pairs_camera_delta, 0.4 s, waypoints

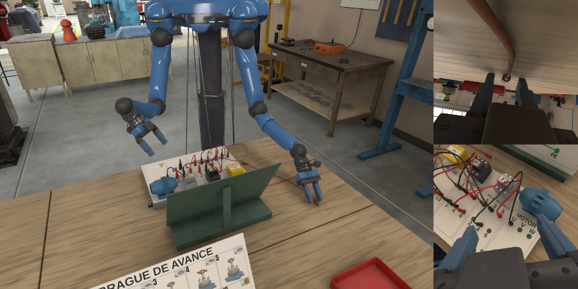R -259 12 1212, 59 78 20, -38 48 -79, 94. L 425 236 1196, 22 91 -34, 96 -16 22, 36. Base. Camera 846, -2 -86 -51

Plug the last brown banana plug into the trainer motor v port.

L: position x=-1 y=-1 z=+0 grip=-36 | base forward=+0 left=+0 turn_left=+0.0
